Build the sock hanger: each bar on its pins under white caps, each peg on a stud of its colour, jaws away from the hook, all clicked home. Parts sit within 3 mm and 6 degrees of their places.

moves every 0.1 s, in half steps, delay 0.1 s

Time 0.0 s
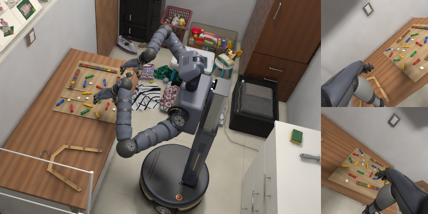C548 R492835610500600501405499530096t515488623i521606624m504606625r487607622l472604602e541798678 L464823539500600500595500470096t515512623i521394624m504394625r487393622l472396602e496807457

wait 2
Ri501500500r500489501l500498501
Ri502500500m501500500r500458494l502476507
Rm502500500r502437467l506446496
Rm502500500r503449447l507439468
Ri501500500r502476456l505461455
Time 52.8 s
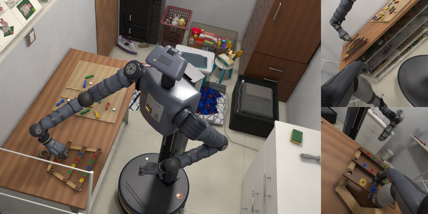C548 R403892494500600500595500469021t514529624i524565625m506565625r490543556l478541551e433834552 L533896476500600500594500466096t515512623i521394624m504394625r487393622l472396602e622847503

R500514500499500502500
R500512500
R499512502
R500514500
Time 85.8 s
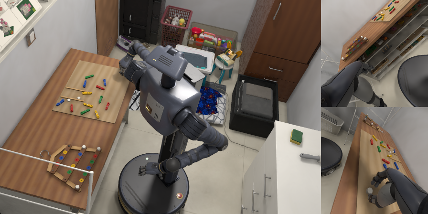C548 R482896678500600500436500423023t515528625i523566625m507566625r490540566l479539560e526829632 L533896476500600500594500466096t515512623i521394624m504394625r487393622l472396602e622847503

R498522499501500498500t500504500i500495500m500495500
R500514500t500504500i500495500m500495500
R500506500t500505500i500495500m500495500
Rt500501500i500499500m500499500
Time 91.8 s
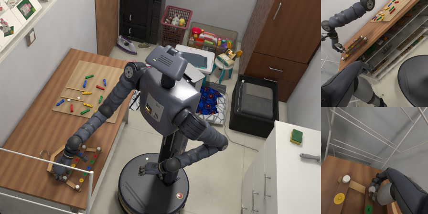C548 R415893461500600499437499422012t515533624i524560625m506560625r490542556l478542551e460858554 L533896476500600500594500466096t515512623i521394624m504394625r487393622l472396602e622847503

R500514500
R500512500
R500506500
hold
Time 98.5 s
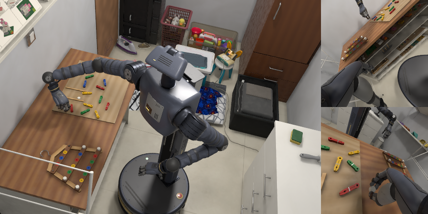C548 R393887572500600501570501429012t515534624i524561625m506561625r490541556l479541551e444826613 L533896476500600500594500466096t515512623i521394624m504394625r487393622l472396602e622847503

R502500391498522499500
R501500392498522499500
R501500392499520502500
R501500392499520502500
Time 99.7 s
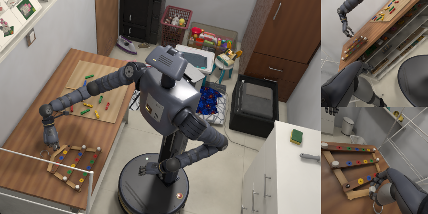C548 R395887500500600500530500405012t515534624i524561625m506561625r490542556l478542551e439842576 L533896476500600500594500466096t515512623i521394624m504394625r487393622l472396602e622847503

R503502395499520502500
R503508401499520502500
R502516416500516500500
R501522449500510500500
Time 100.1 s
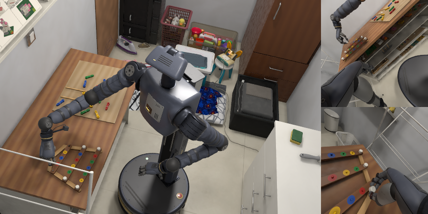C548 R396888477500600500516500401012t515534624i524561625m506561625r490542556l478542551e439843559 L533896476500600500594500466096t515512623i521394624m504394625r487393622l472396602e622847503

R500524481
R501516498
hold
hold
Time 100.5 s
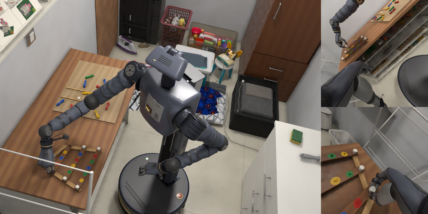C548 R396892473500600500513500401012t515534624i524561625m506561625r490542556l478542551e440843557 L533896476500600500594500466096t515512623i521394624m504394625r487393622l472396602e622847503

hold
R499502502
R501504503499498502500
R501506503
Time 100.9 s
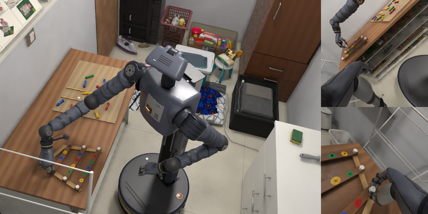C548 R396892473500600500513500401012t515534624i524561625m506561625r490542556l478542551e440844557 L533896476500600500594500466096t515512623i521394624m504394625r487393622l472396602e622847503

R502510501t500512496i498492497m501494498r500501500
R500512500
R500512500
R500508500
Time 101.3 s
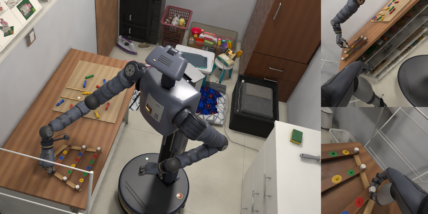C548 R396895473499600500514500401012t514534624i524560625m507561625r490543556l478542551e441844557 L533896476500600500594500466096t515512623i521394624m504394625r487393622l472396602e622847503

hold
hold
R500500500t501507498i499497499m500497499
Rt501500500i500499500m500499500
Rt500499500i500502500m500502500
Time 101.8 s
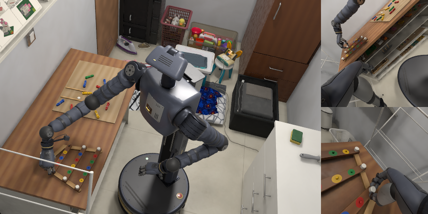C548 R396895473499600500514500401013t514533624i524561625m507561625r490543556l478542551e441844557 L533896476500600500594500466096t515512623i521394624m504394625r487393622l472396602e622847503

R500496500t500497500i500503500m500503500
R499486502t500497500i500504500m500504500
R500474506t500494500i500506500m500505500r500499502l500499501
R503464533500498500500i500504500r500497503l501498505
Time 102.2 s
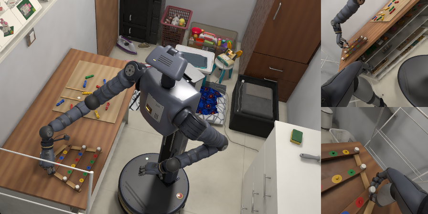C548 R396893473499600500514500401020t514530624i524564625m507565625r490543556l478542551e440844558 L533896476500600500594500466096t515512623i521394624m504394625r487393622l472396602e622847503

R507462564r500498506l500499504
R509476590498498499500i500501500r500499504l501498504
R512492606498496499500t501499500l500499504
R512498610501496498500r500500502l501499504
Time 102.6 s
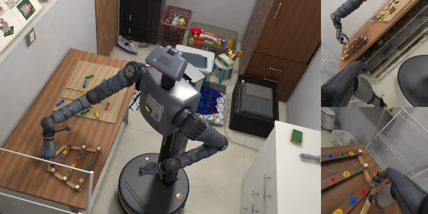C548 R398887489499600499515499401027t514526624i524568625m507568625r490540561l478539556e442845576 L533896476500600500594500466096t515512623i521394624m504394625r487393622l472396602e622847503

R511500608501496498500r500500502
R511500608500496500500r500500502
R512500610500496500500r500500502l500500501
R512500610503496499500r500500502
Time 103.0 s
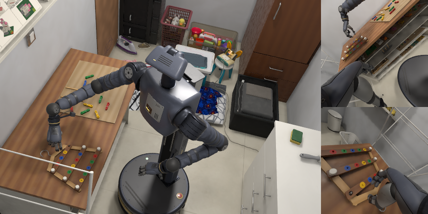C548 R400887513499600499518499402028t515525624i524568625m507568625r490540564l479539559e447842597 L533896476500600500594500466096t515512623i521394624m504394625r487393622l472396602e622847503

R511500608503496499500r500500502
R511500608501496498500
R511500610500496500500m499500500
R511500610500496500500
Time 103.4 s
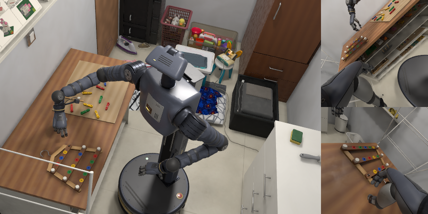C548 R402887537500600499521499402028t515525624i524568625m507568625r490540566l478539560e453834615 L533896476500600500594500466096t515512623i521394624m504394625r487393622l472396602e622847503

R511500608501496498500
R511502608503496499500
R513502608502496501500
R513500608502496501500
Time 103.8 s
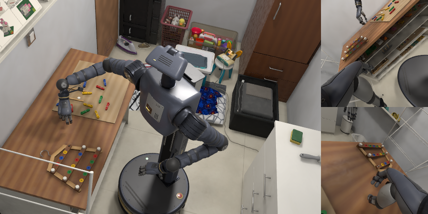C548 R405887565499600499524499403028t515525624i524568625m506568625r490540566l478539560e462827627 L533896476500600500594500466096t515512623i521394624m504394625r487393622l472396602e622847503

R513500608501496498500
R511502610501496498500
R511502610
R513502608503496499500
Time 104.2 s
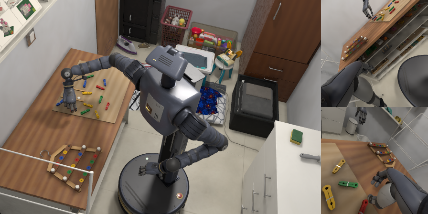C548 R406887586500600499527499404028t515525624i524568625m506568625r490540566l478539560e470824633 L533896476500600500594500466096t515512623i521394624m504394625r487393622l472396602e622847503

R513504608e520484515
R511508601502496501500e511484512
R510512588
R506520557
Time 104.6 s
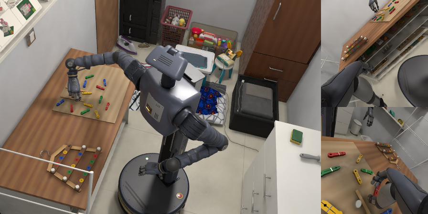C548 R409888611499600499529499404028t515525624i524568625m506568625r490540566l478539560e474822636 L533896476500600500594500466096t515512623i521394624m504394625r487393622l472396602e622847503

R502524526
R500516506
hold
hold
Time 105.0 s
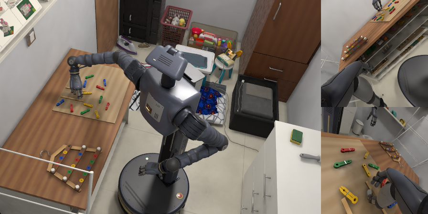C548 R409891614500600499529500404028t515525624i524568625m506568625r490540566l478539560e473823635 L533896476500600500594500466096t515512623i521394624m504394625r487393622l472396602e622847503

hold
R502506501
R502514501501498498500
R502522501
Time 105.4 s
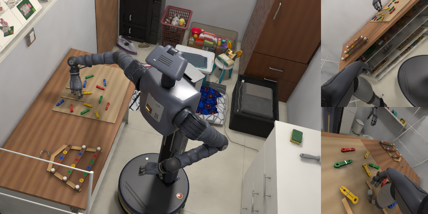C548 R410893615500600500530500405028t515525624i524568625m506568625r490540566l478539560e473823635 L533896476500600500594500466096t515512623i521394624m504394625r487393622l472396602e622847503

R500524500
R500520500
R500514500
hold
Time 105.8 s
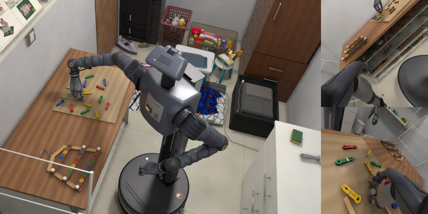C548 R409897615500600500530500405028t515525624i524568625m506568625r490540566l478539560e472825634 L533896476500600500594500466096t515512623i521394624m504394625r487393622l472396602e622847503

R499502502
R498500512
R495500521
R493500525
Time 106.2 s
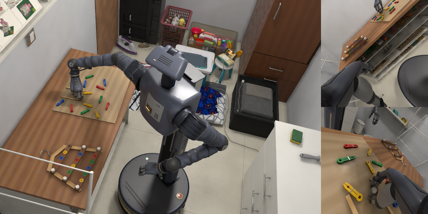C548 R409898617500600500530500405028t515525624i524568625m506568625r490540566l478539560e471825633 L533896476500600500594500466096t515512623i521394624m504394625r487393622l472396602e622847503

R493500525
R493498527
R493498525
R495494515
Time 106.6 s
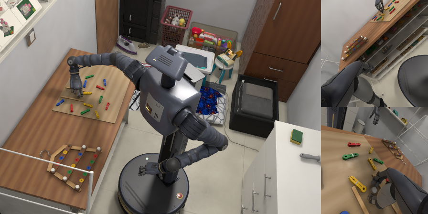C548 R407897623500600500530499405028t515525624i524568625m506568625r490540566l478539560e468824633 L533896476500600500594500466096t515512623i521394624m504394625r487393622l472396602e622847503

R499486504
R498476495502502501500
R497472490
R493484489500504500500
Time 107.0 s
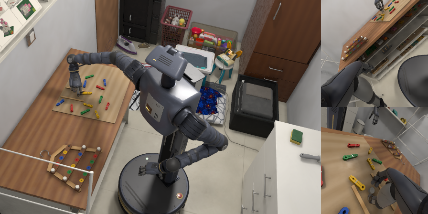C548 R407893622500600500529500404028t515525624i524568625m506568625r490540566l478539560e469822634 L533896476500600500594500466096t515512623i521394624m504394625r487393622l472396602e622847503

R492500493
hold
R498502499500502500500
hold
